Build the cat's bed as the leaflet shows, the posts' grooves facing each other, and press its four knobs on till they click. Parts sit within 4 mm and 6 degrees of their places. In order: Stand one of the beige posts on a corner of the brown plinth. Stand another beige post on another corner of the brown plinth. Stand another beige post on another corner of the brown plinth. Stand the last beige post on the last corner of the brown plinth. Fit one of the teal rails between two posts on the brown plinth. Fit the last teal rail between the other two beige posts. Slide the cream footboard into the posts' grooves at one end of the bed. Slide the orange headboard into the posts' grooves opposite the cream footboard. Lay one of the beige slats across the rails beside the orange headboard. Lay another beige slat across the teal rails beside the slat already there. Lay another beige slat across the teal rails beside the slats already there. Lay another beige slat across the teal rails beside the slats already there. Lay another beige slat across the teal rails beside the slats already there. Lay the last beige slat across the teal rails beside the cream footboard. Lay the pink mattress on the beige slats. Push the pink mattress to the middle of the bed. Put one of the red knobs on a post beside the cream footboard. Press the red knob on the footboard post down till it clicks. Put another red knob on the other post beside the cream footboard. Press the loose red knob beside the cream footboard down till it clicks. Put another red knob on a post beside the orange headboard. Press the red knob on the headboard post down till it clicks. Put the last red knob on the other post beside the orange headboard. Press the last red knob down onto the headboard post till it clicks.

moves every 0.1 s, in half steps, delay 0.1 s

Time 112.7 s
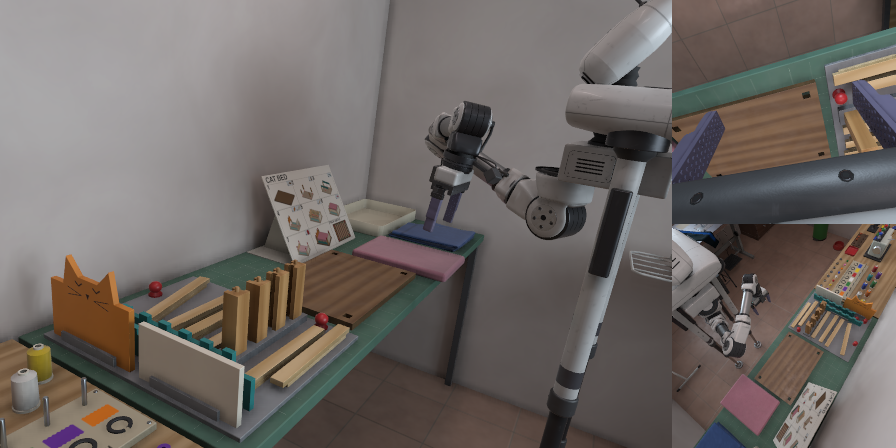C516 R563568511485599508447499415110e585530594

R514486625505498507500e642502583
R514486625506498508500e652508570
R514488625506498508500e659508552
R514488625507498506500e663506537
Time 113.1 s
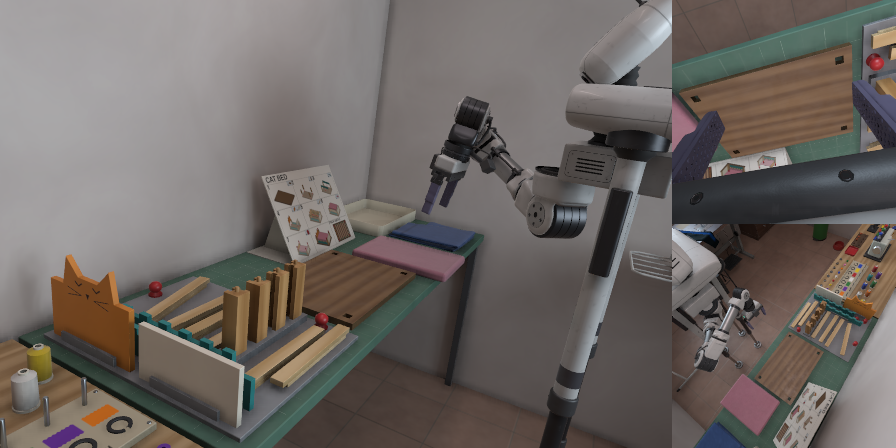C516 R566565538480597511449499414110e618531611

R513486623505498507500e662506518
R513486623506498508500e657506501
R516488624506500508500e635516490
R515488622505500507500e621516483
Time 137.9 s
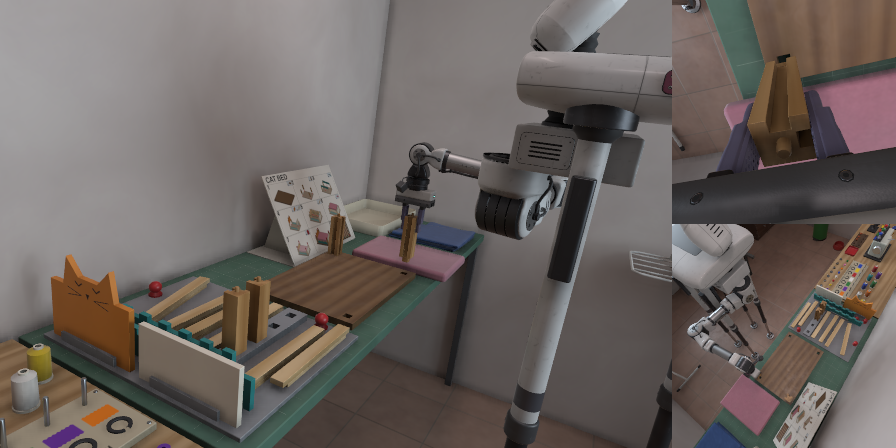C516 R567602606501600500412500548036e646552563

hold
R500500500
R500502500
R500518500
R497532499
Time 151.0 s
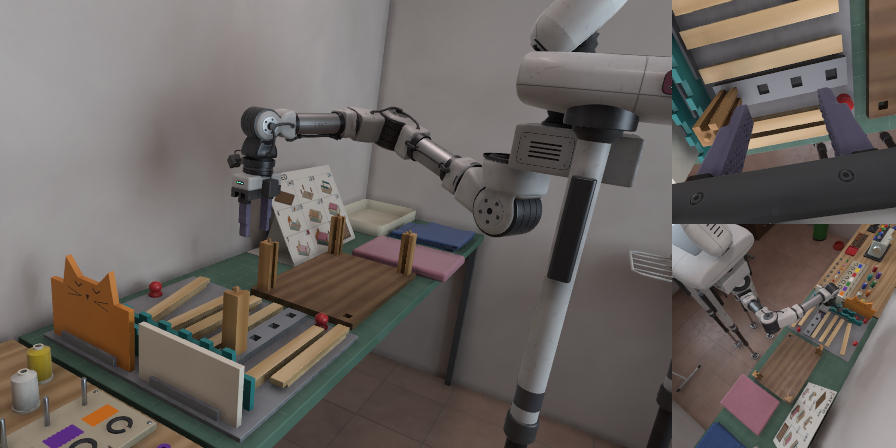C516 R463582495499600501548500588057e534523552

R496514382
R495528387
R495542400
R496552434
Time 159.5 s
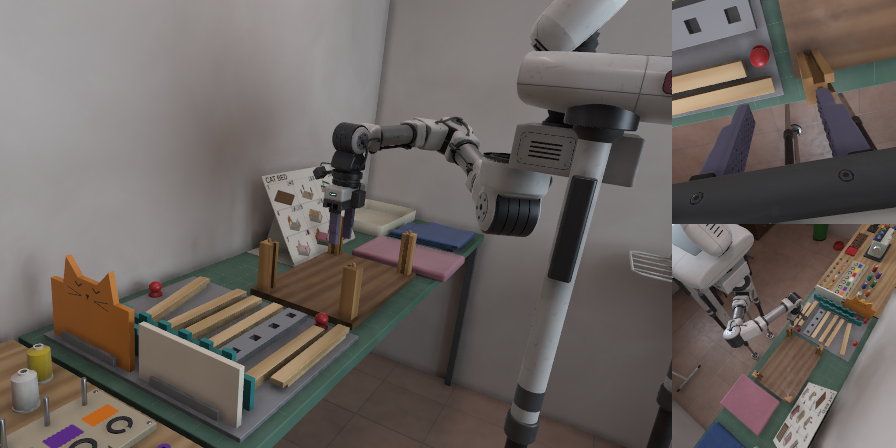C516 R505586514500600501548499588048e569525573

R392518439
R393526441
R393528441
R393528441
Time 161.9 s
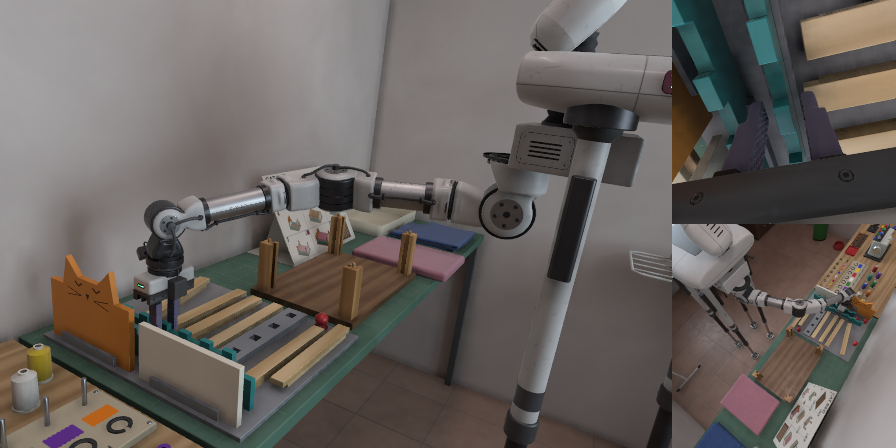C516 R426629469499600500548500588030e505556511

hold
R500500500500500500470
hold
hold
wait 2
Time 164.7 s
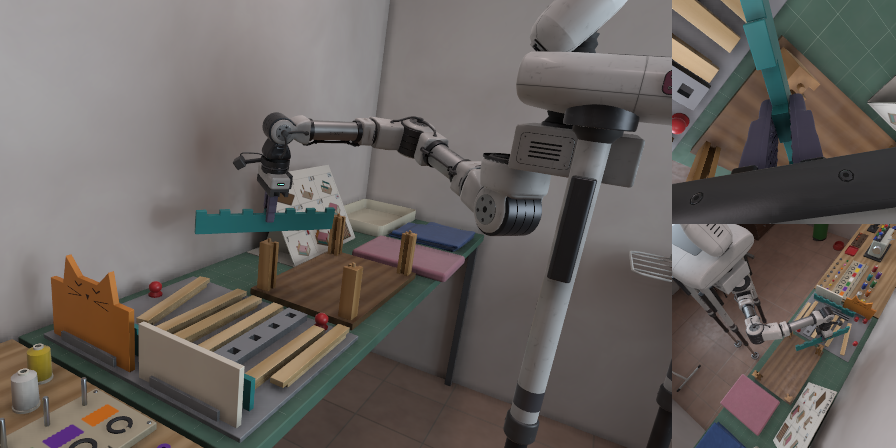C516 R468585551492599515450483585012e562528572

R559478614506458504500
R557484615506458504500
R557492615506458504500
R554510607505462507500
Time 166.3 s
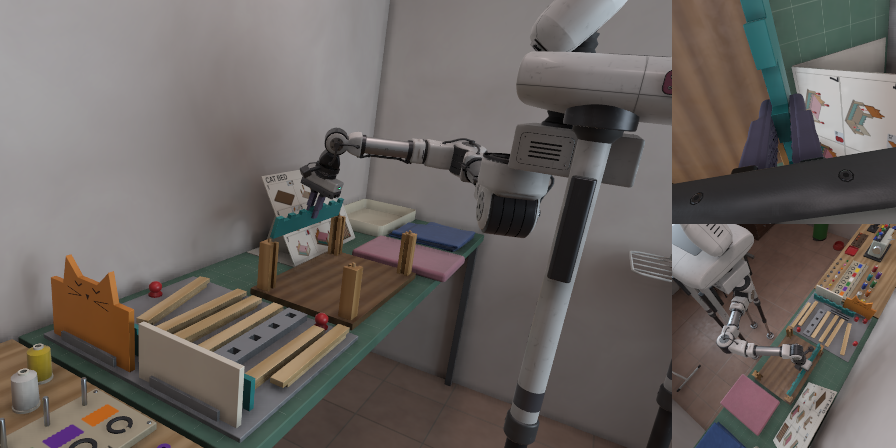C516 R490595593478597513415474546012e594541580

R502508499
hold
R504500498
R506500498
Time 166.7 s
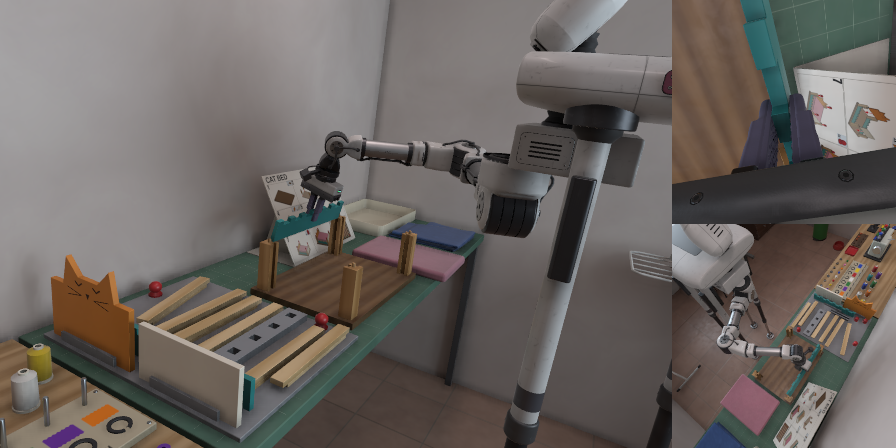C516 R491596593478597513415474546012e594542580

R502502499498500496500
R498504501498500494500
R498504501498500494500
hold
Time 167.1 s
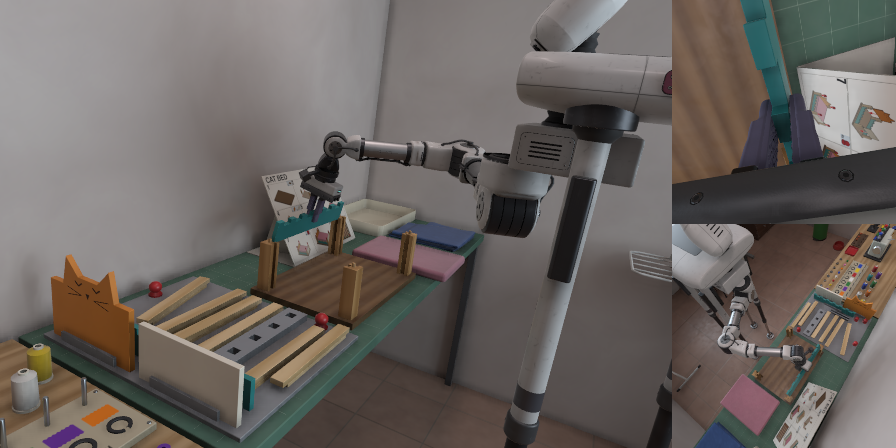C516 R491597593480597512414477546012e593542580

hold
R496506502495502489500
R493514505488502477500
R491524504485500474500
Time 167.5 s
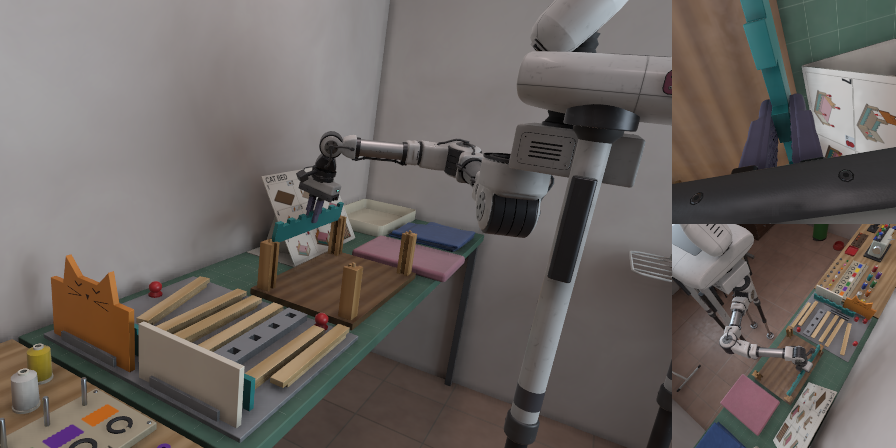C516 R490599594492599506413490548012e586541580

R493534503486500478500
R496548502492500486500
R498562501
R498568501
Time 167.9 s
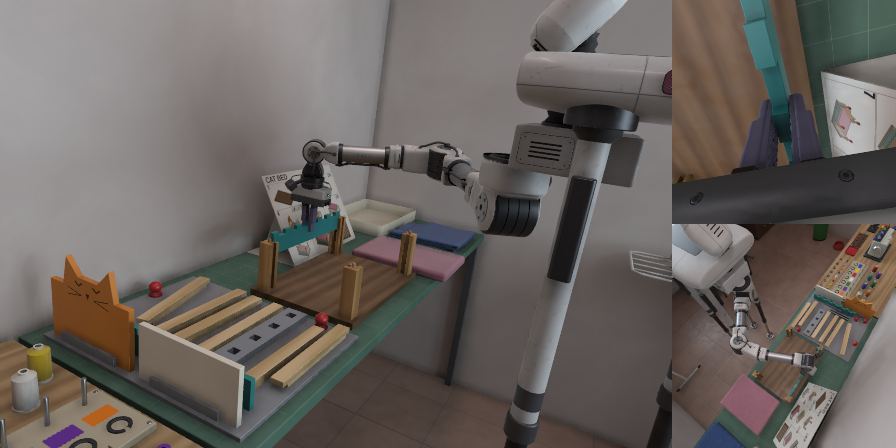C516 R489611594500600501412500548012e578546579

R500570500
R500566500
R500562500
R500548500
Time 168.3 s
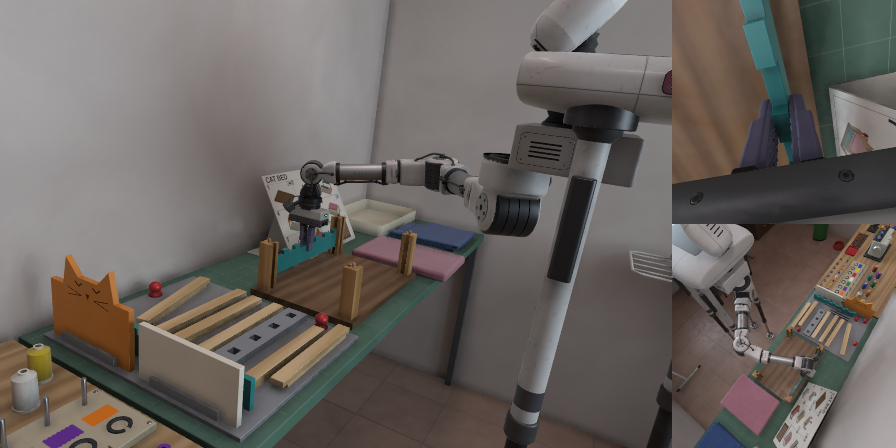C516 R489623594500600501412500548012e577553579

R500532500
R500516500
hold
hold
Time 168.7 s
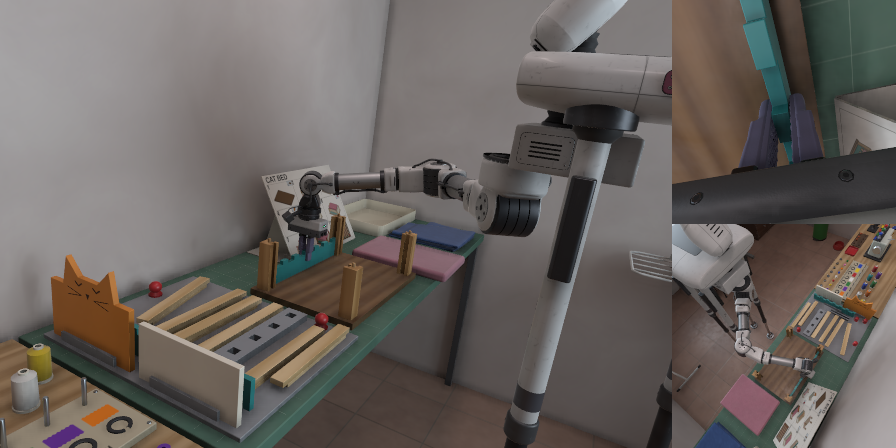C516 R489628595500600501412500548012e577556579

R500500500500500500518
hold
hold
hold
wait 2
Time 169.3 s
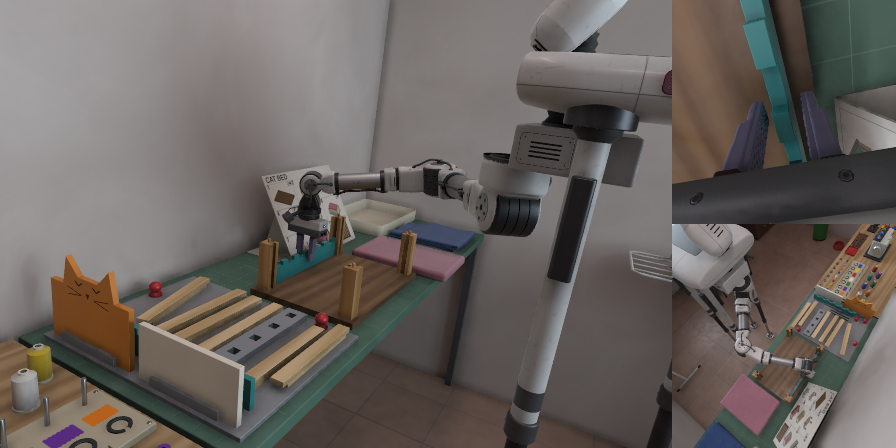C516 R489628595500600501412500548030e577556579

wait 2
R500476500
R499448498
R499422494500498500500
R497408482500494500500
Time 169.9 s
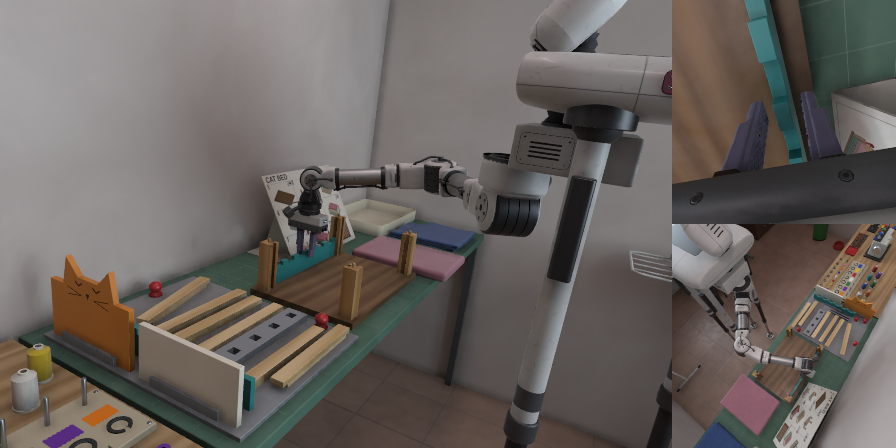C516 R489618594500600501412499548030e578550579

R492412451500484500500
R486426417500476500500
R481446393500470500500e485478495
R477464384500464500500
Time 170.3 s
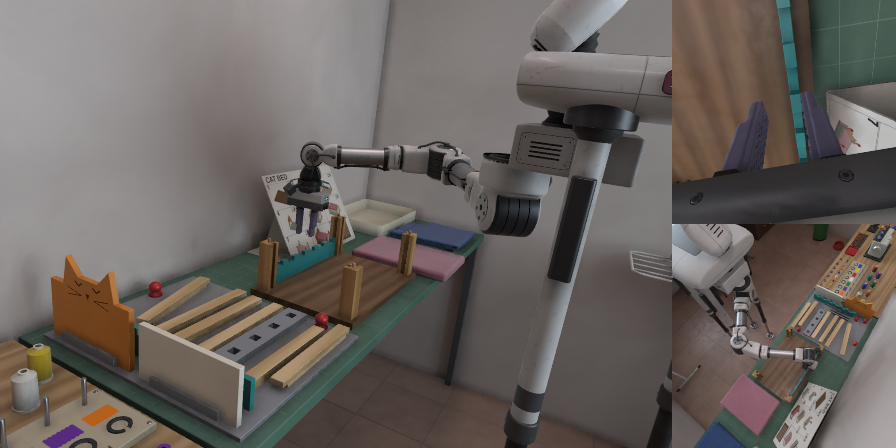C516 R486603581500600501407499536030e577542579

R473480379499462498500
R472488377499464498500
R469492376498464501500
R467494377498462501500
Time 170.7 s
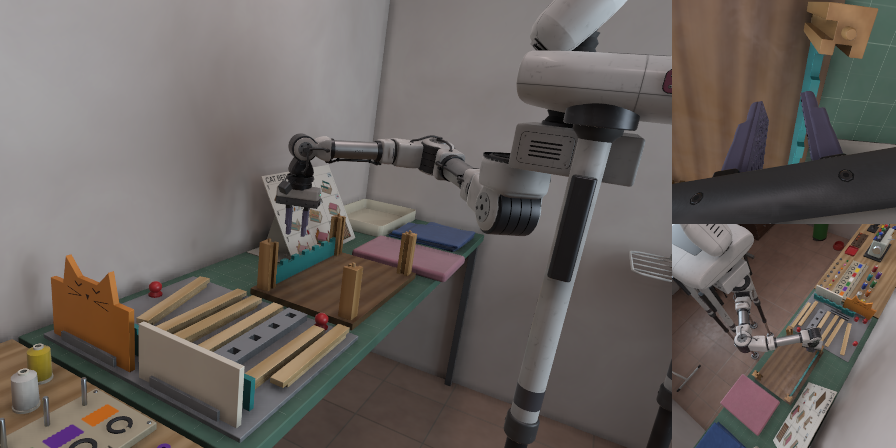C516 R481599554500600502400500509030e567540576

R466494378500462500500
R462494379500464500500
R460494380498464501500
R460496380498462501500
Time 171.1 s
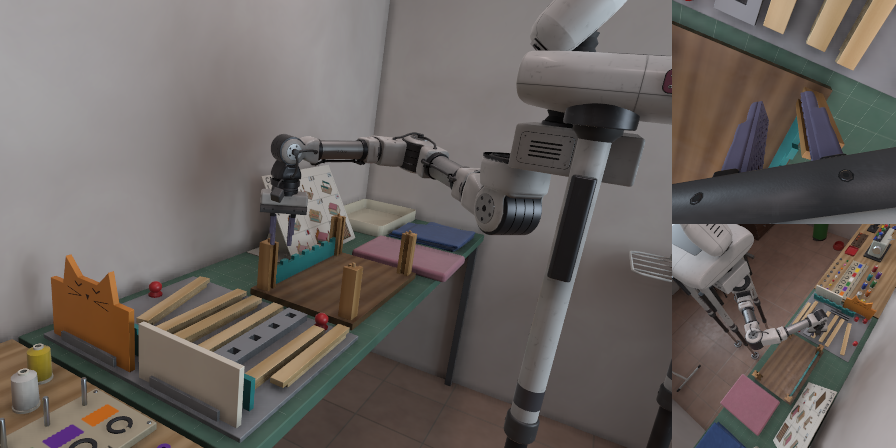C516 R473597528499600501402500480030e551539569

R458496381500462500500
R454496382500464500500
R453494383500464500500
R451494384500462500500
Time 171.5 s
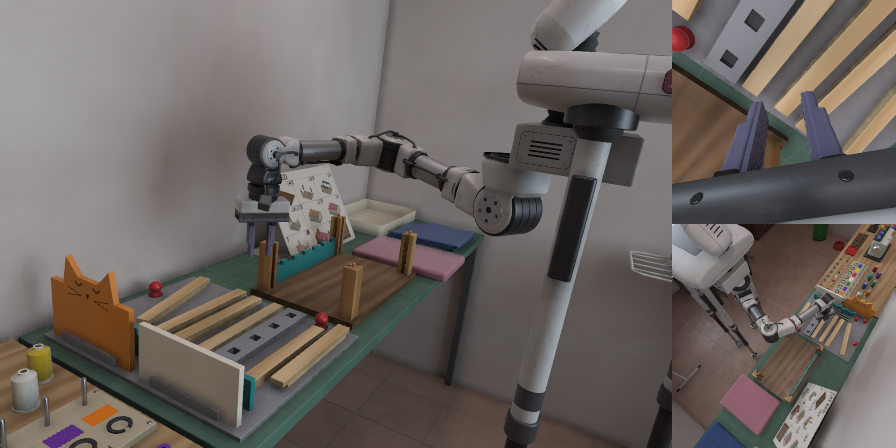C516 R463596501499600501411500454030e532539556

R449496385500462500500
R447498386498464501500
R443500387498464501500
R442506390500464500500
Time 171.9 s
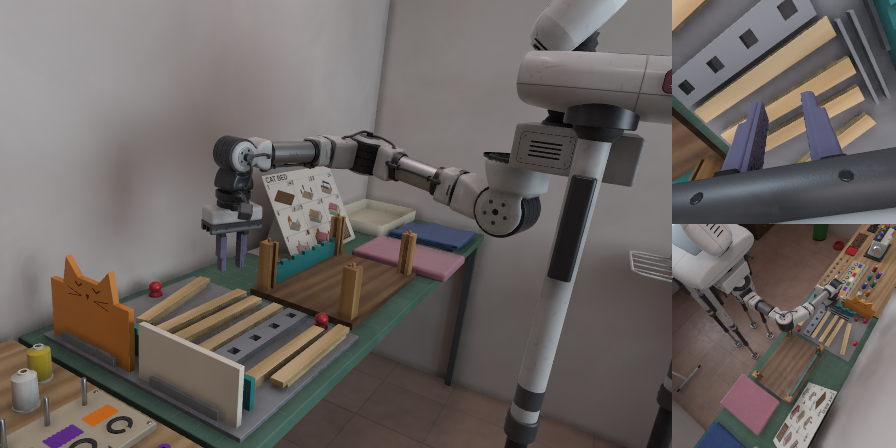C516 R452595476500600501428500431030e516540535

R441520392501464502500
R445536402499466503500
R461560428498476501500
R475580456501486502500
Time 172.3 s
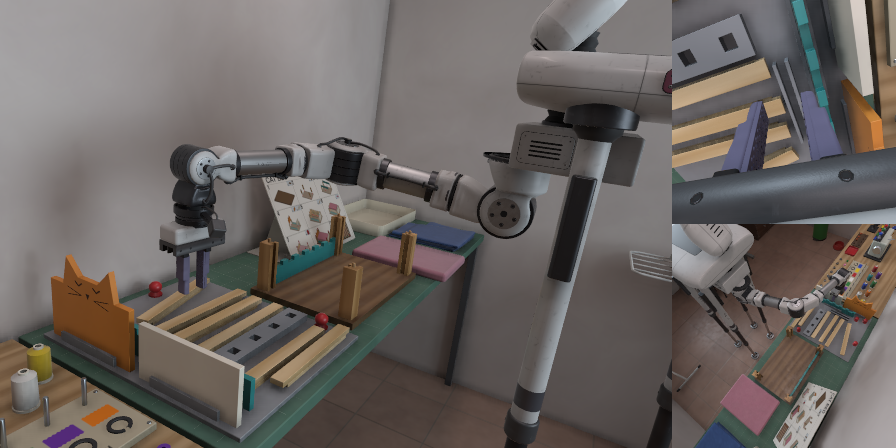C516 R440601453500600500448500414030e506545513

R486582482501494502500
R496570495
R501540502
R501512502
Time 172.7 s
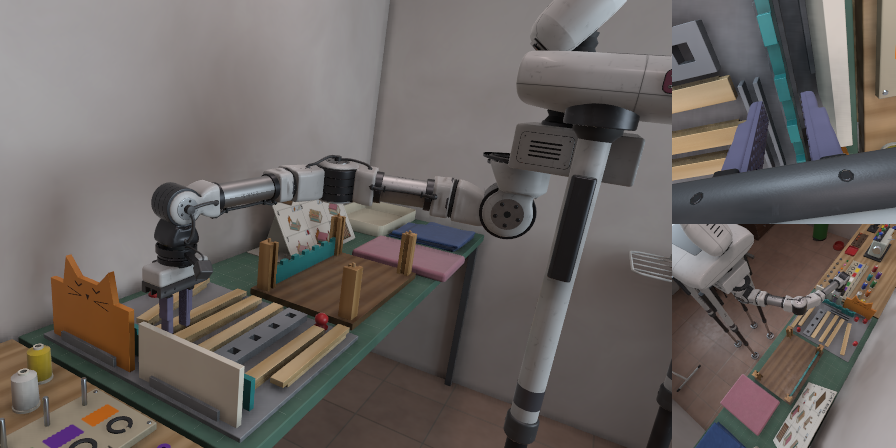C516 R438617449500600501452500412030e505552510

hold
R500500500
R500506500
R500530500
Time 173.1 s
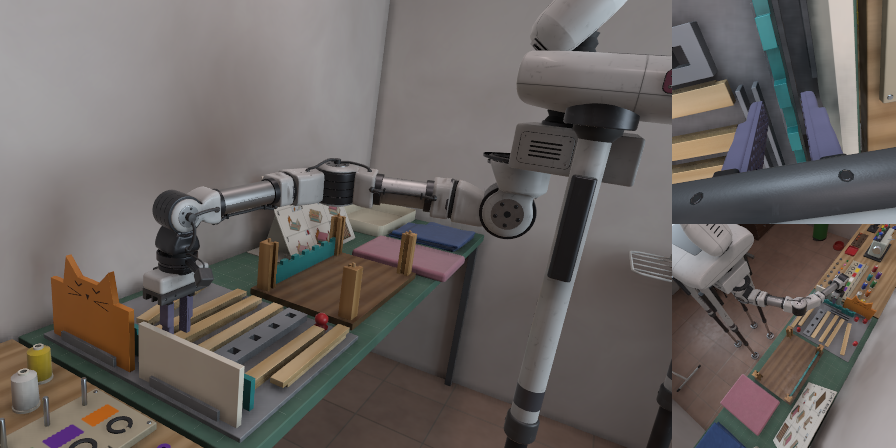C516 R438617450499600501452500412030e505553510

R498554501
R500558500
R500546500
R501526502
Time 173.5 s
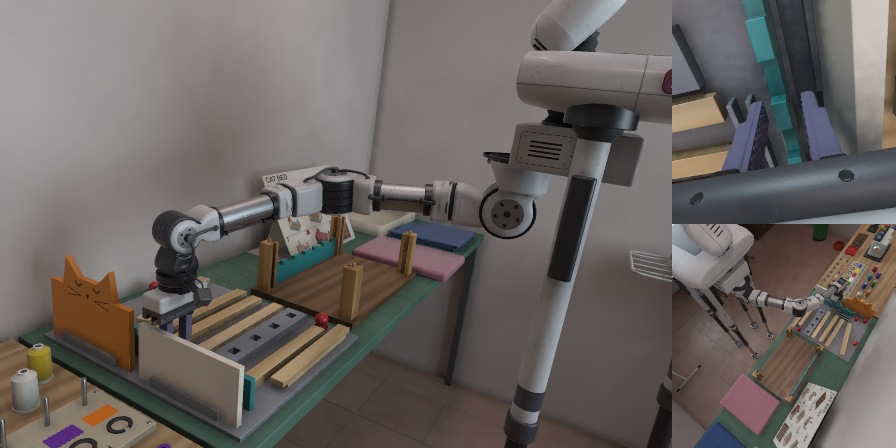C516 R438628450499600501452500412030e505558509

hold
R500500500
R500500500500498500470
hold
R500500500500500500500
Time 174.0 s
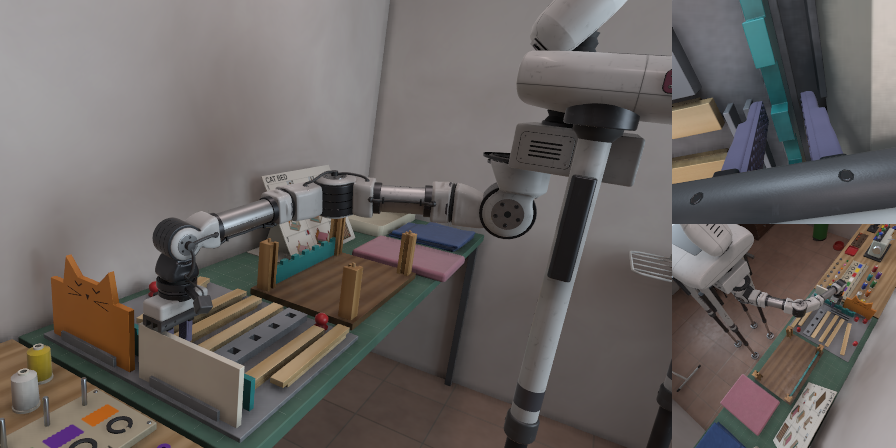C516 R438630450499600501453500412030e505559509

hold
hold
hold
hold
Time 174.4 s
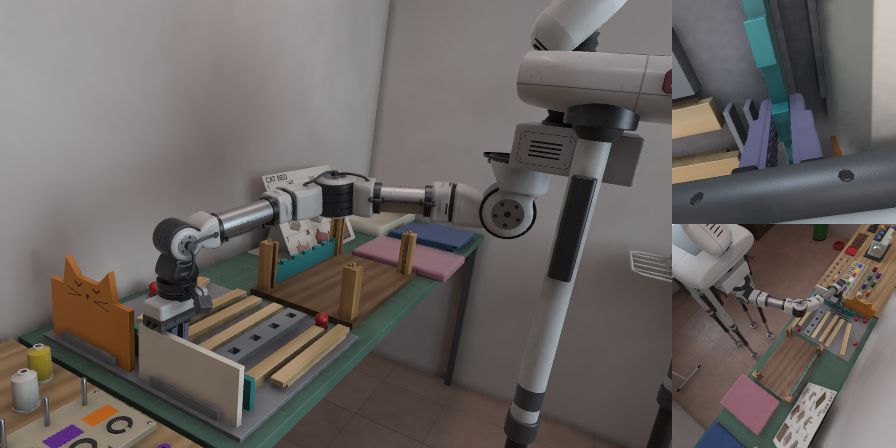C516 R438630450499600501452500412012e505559509

hold
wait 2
R500474500
R501446502
R509418511500504500500
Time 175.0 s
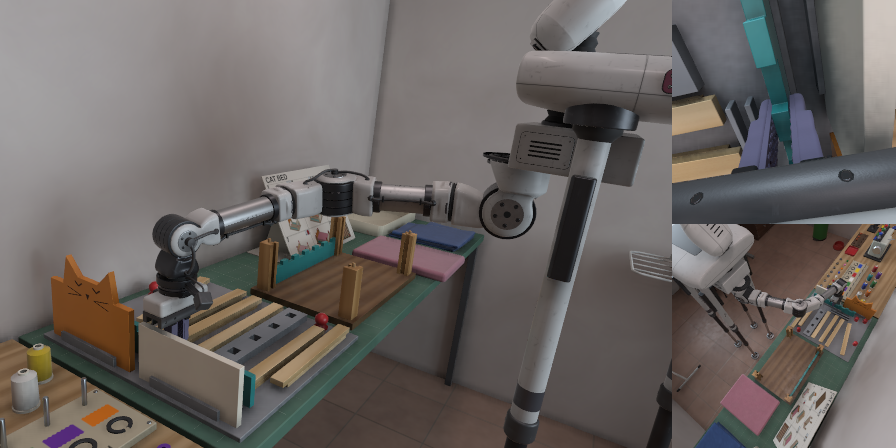C516 R438624450499600501452500412012e505556510

R524404525502510499500
R543406549503520497500
R563420571503528497500
R576438587503532497500e546466602
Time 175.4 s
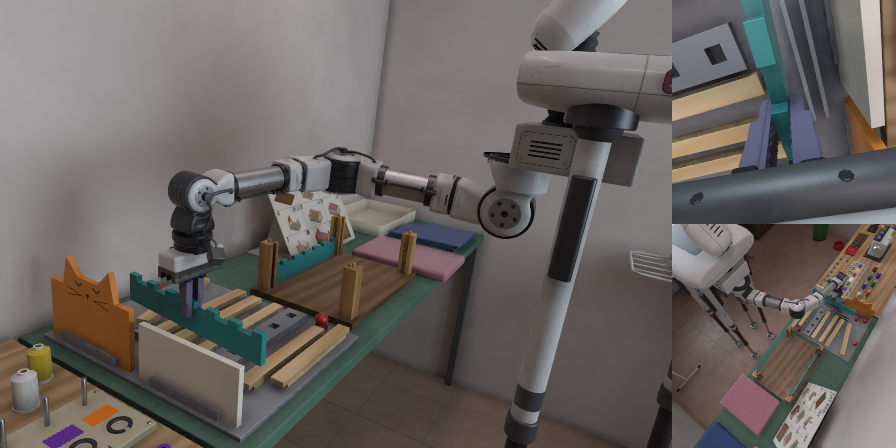C516 R447605460500600502441502420012e509545524

R583454593504536494500
R586464596506538493500
R587470598504538494500
R588474600504538494500
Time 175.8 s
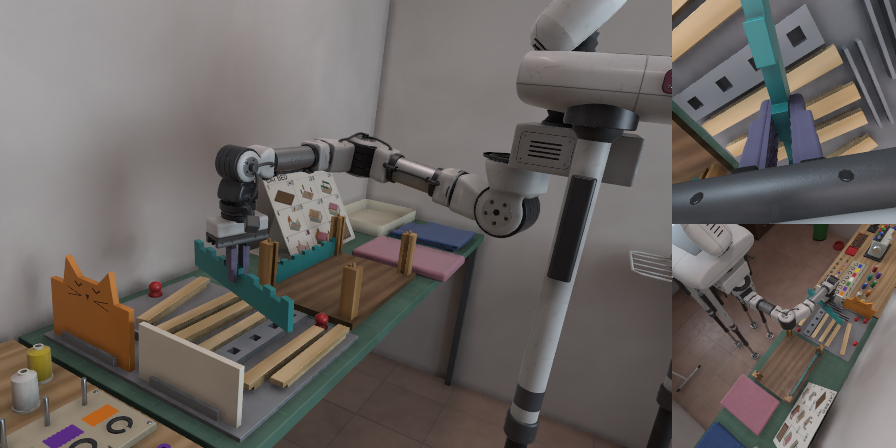C516 R465597480504600505421506439012e523539546

R589476597503538492500
R588476595503538492500
R589474597503538492500
R589474597501538493500
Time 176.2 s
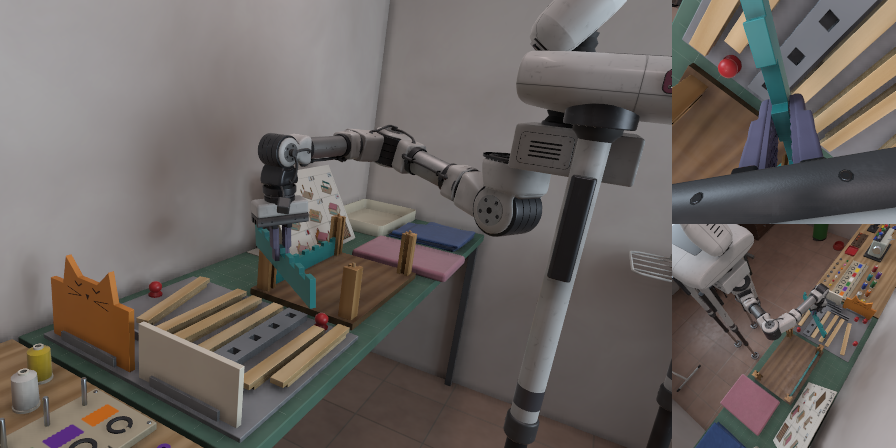C516 R484592502510599505407511464012e542534563

R589476597501538493500
R589476597501538493500
R589474597501538491500
R586474596501538491500
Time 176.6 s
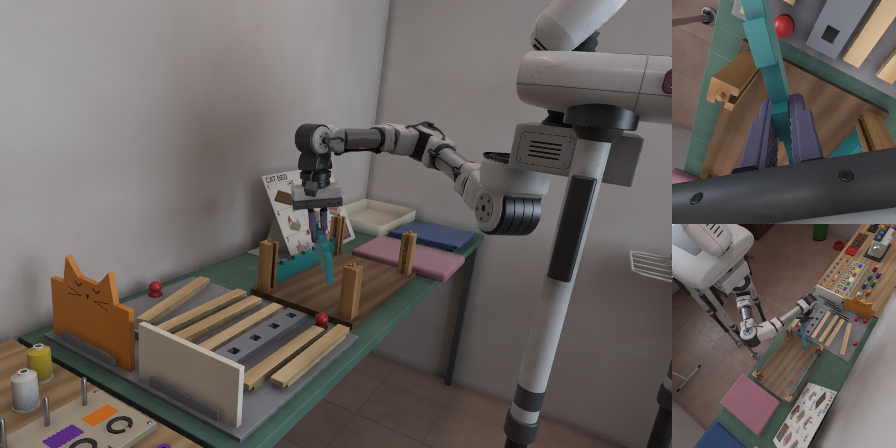C516 R503586522516599502402516491012e568531574

R588476595501538493500
R588476595499538494500
R589478597499538492500
R587484598499538492500e621488492
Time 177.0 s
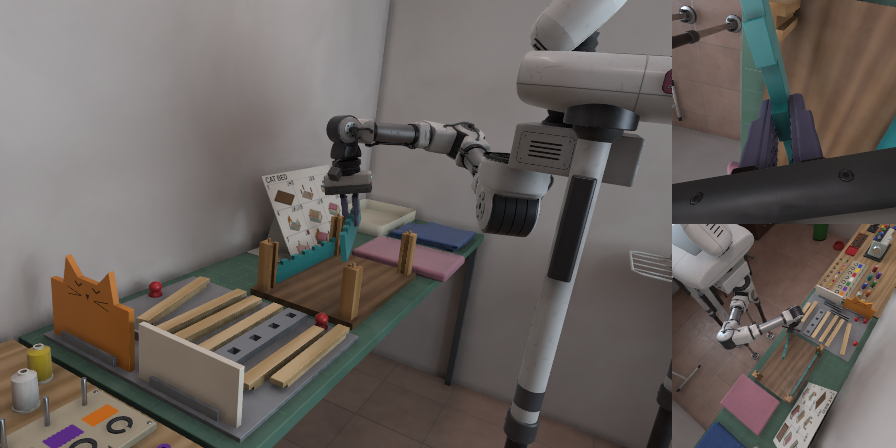C516 R523581543520598497404521519012e595529578

R586492596499538494500e614470478
R581510587498534494500e601482477
R569530575498530494500
R542550547498520496500
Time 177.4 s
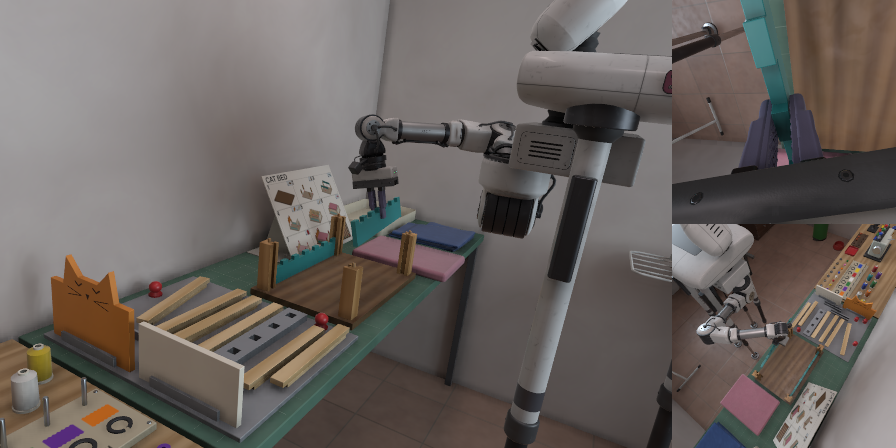C516 R540584562523597489413525543012e617527574

R518556523
R505536507502502499500
hold
hold
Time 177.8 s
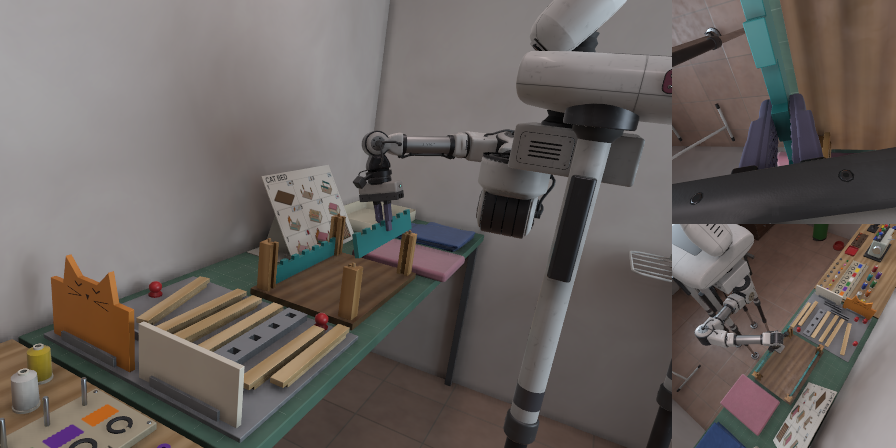C516 R543591565523597489415526547012e619531574

hold
R500512500
R500524500
R499522498
R499512498
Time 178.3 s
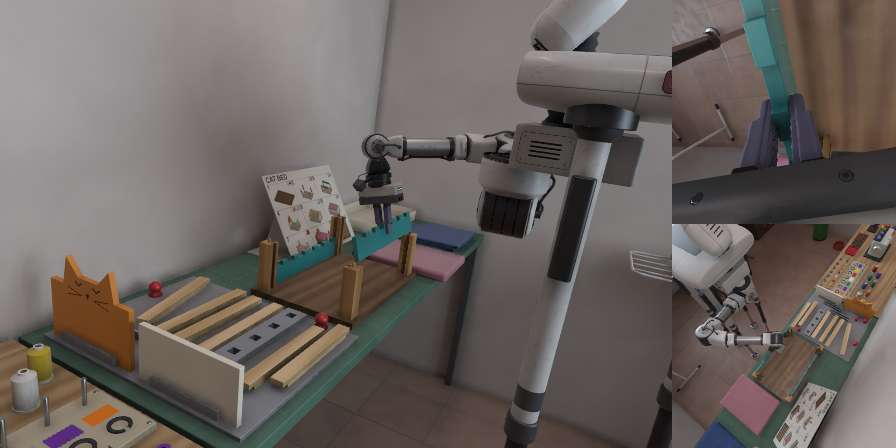C516 R542595565523597489415526547012e619532574

R500506500
R500504500
R496502502
R496502502
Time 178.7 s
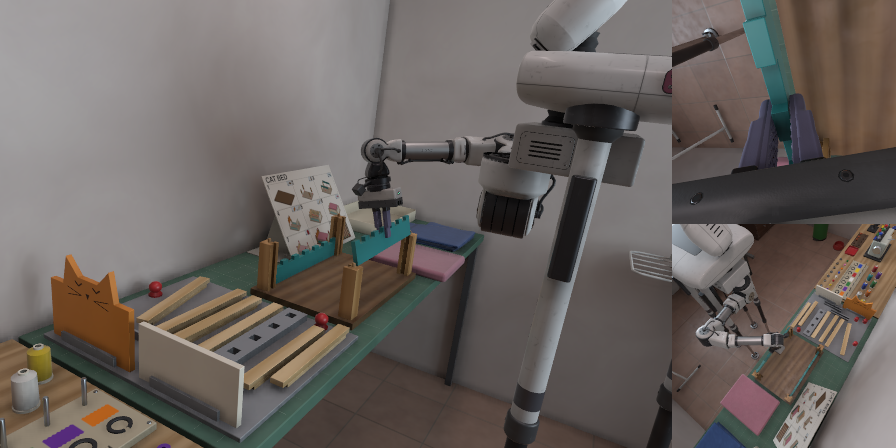C516 R542596565523597489415526546012e619533575

R498502501502500504500
R502504499503500507500
hold
hold
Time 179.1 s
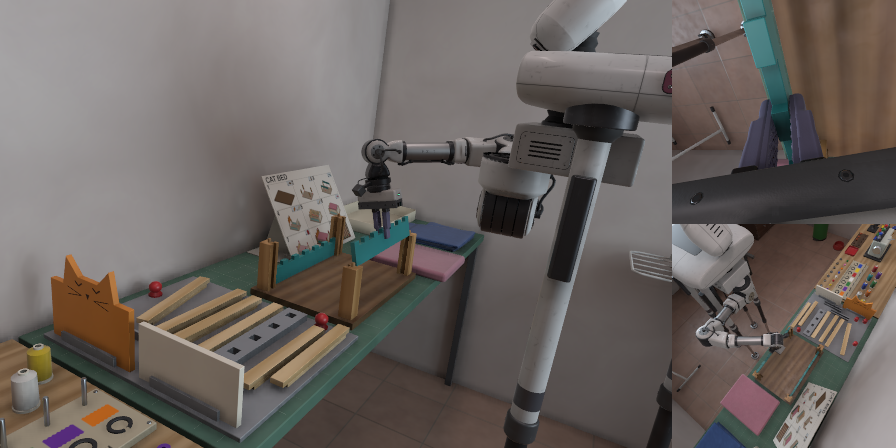C516 R542597565520597490414522547012e621534574

hold
R504506498507500510500
R507514497512500523500
R509524496514500529500
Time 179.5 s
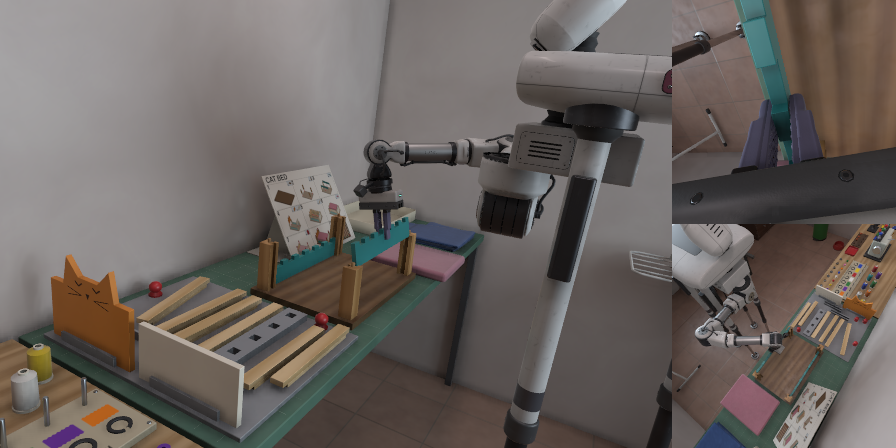C516 R543598565515599493413516547012e626535573

R507534497515500524500
R503550497508500514500
R501562497
R500568500
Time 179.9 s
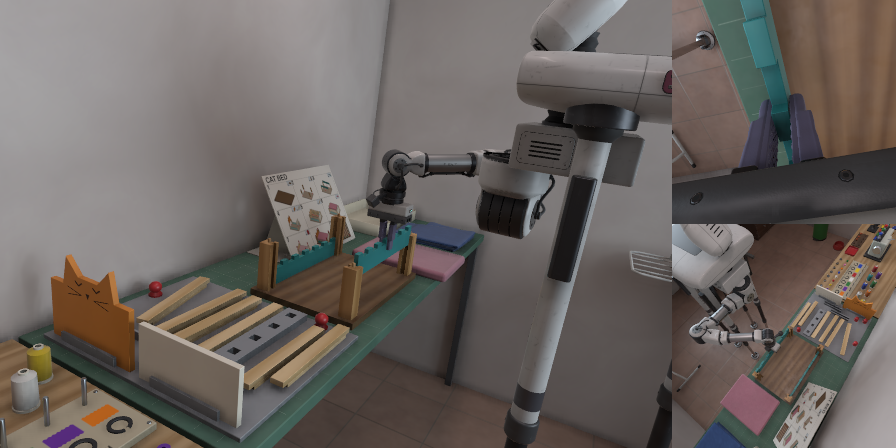C516 R544608564500600501412500548012e634542570

R500568500
R502566499
R502562499
R500548500
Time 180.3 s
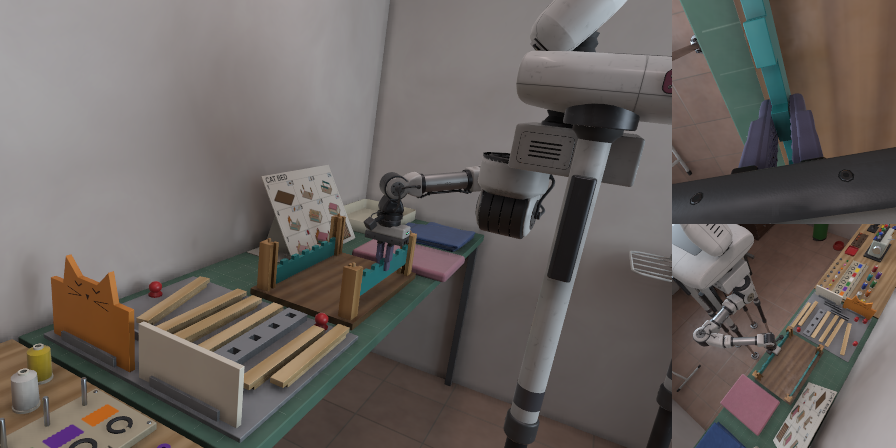C516 R544622564500600501412500548012e633549571

R500532500
R500514500
hold
R500500500
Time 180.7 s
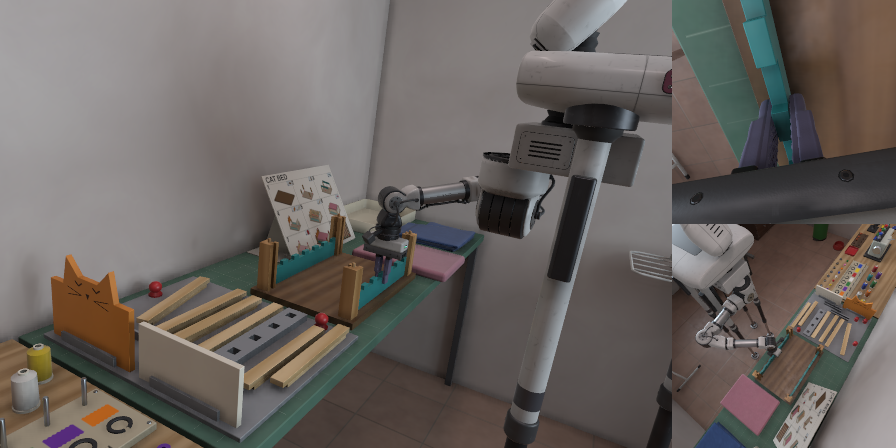C516 R544629564501600501412500548012e632551572

hold
R500500500500500500518
hold
hold
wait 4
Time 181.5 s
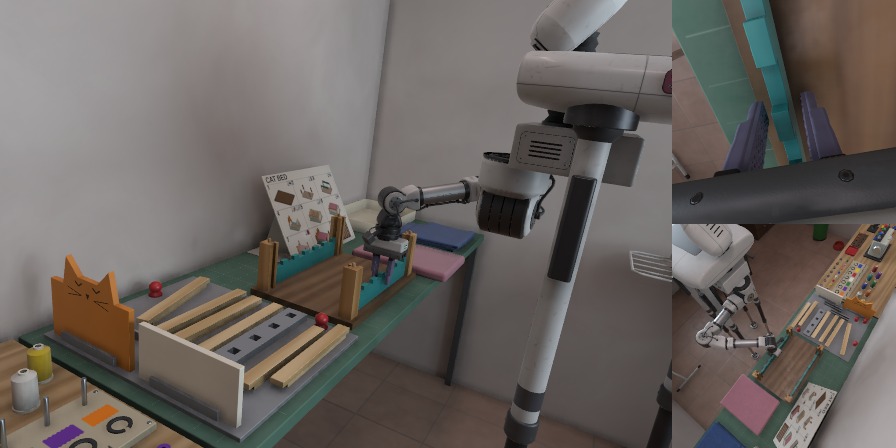C516 R544629564501600501412500548030e632551572

hold
R500476500
R500448500
R497424497500502500500
R487412490500506500506
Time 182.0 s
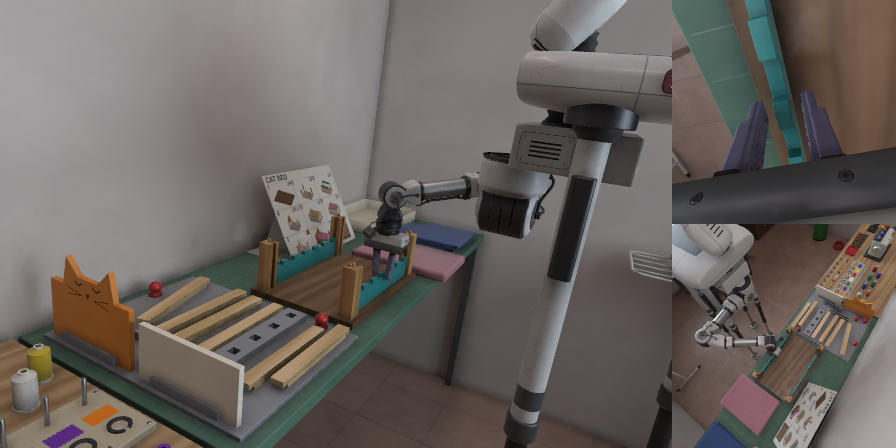C516 R544621564501600501412500548030e633546571

R465416474499512498500
R440430451497520499500
R420452434498528501500
R410472425500532500500
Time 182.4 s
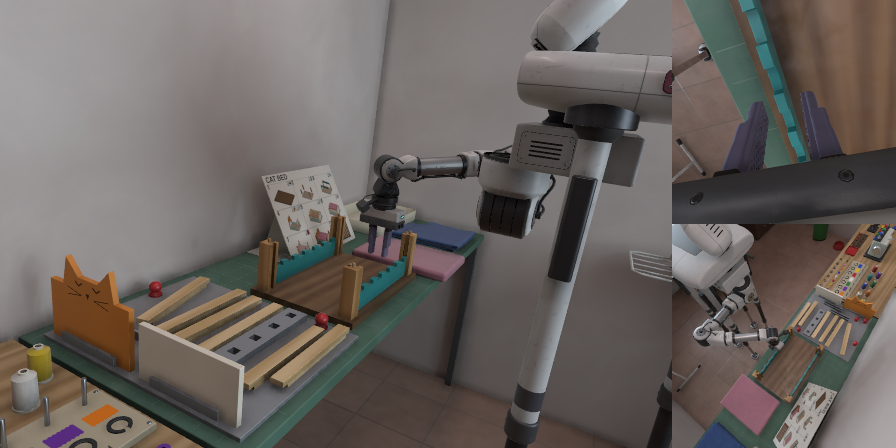C516 R535604557501600501418500558036e620537575

R405488421500532500500
R407498418500532500500e368496517
R408502417498534501500e370496505
R408504415498534501500e367494493
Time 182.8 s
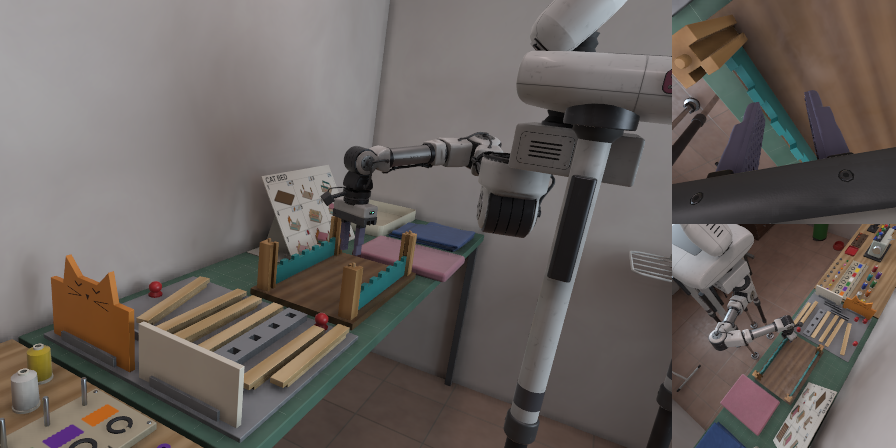C516 R514602539501600501435500576036e591534579

R409504415500534500500
R411504414500534500500
R412504411500534500500
R414504410498534501500
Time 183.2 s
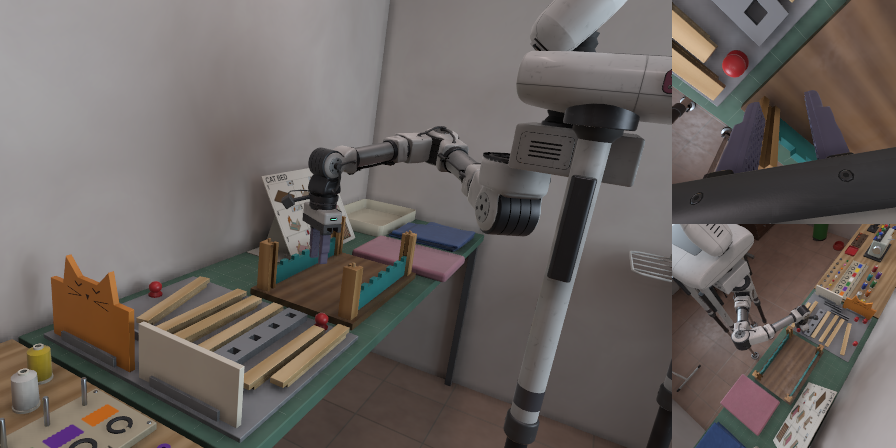C516 R492603518501600500459500591036e562533573

R416506410499534503500
R415506408501534502500
R417504407500534500500
R419504406500534500500
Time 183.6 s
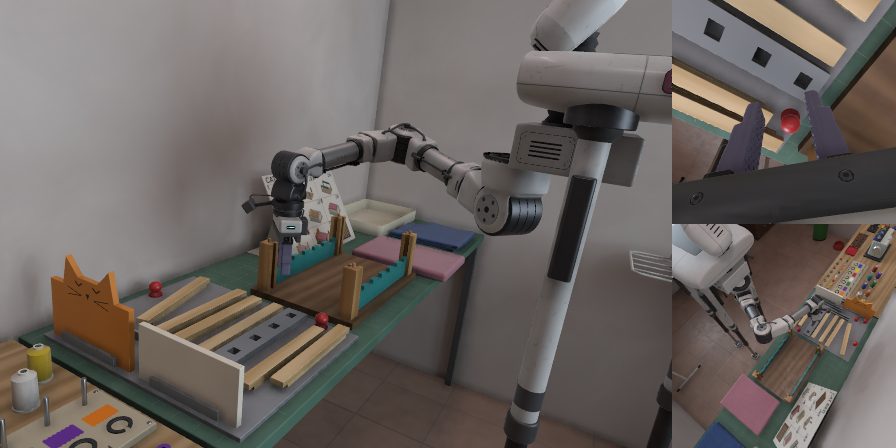C516 R476604500501600500481500598036e538533559

R421506405501534502500
R423506405501534502500
R424504404501532502500
R424506402501532502500
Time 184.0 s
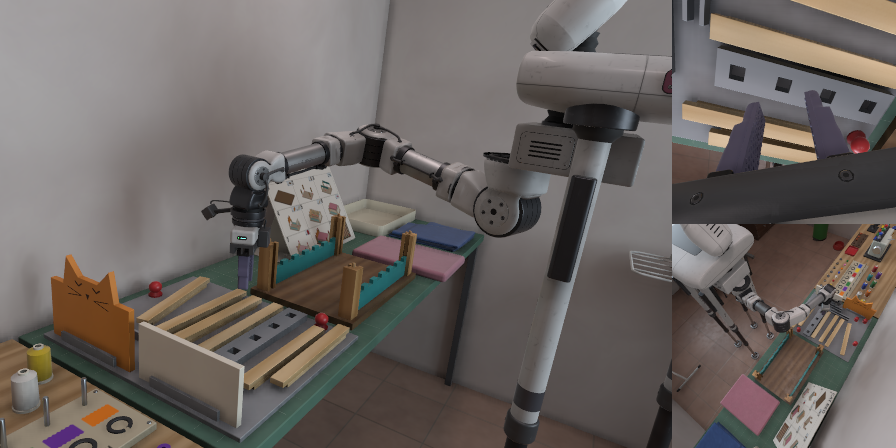C516 R458604479500600500507500600036e519535540

R426506401501534502500
R426506401500534500500
R428506402500534500500
R433506404501532502500
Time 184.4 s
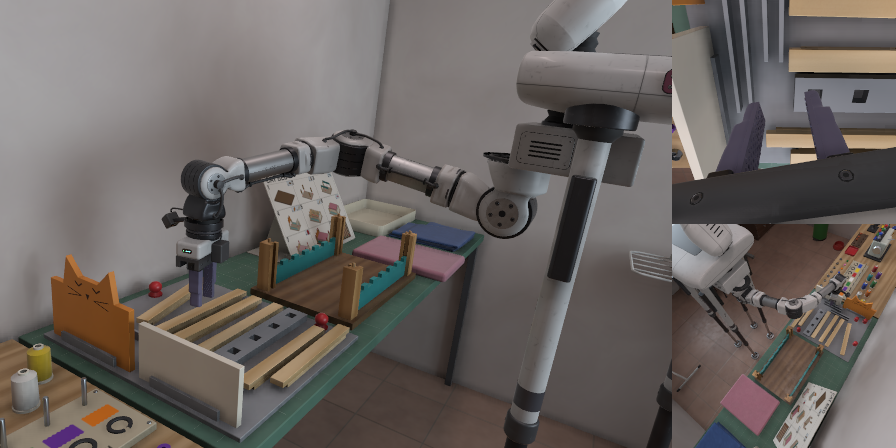C516 R441605454501600500534500594036e507539514

R445504421502526504500
R461504443501518502500
R477502471501510502500
hold
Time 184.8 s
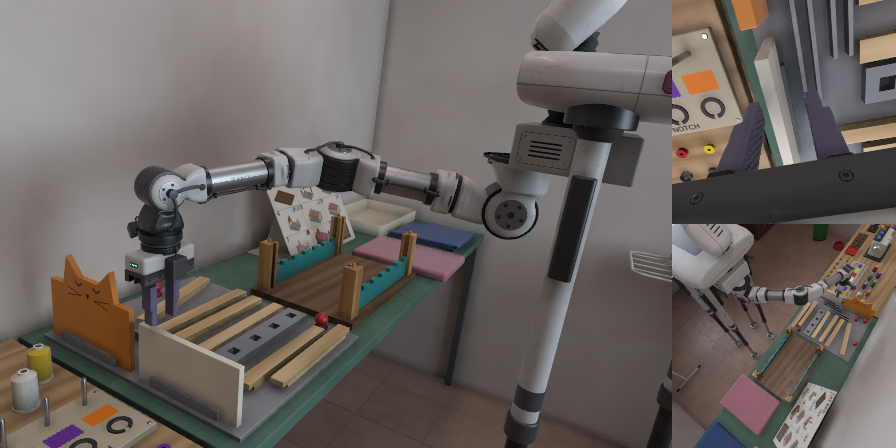C516 R432606440500600501547499588036e503543495

hold
R499500503498500501500
R504500498
R530500483
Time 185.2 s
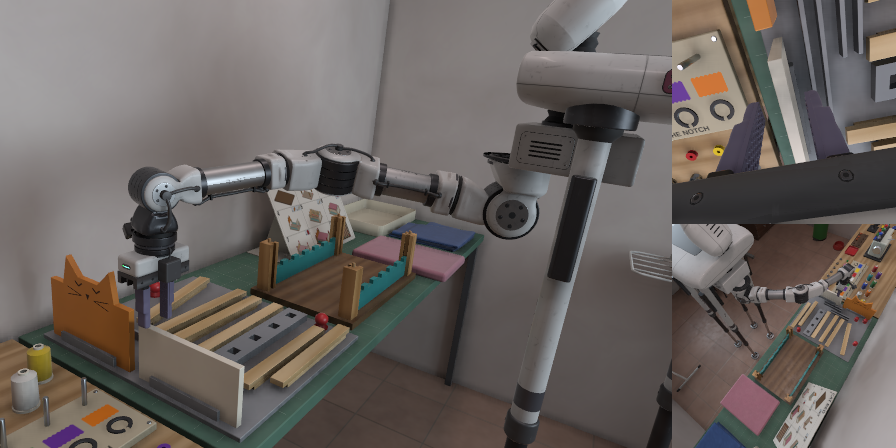C516 R432606440499600500548500588036e503543496

R559500466
R574502460
R569510464
R548534475
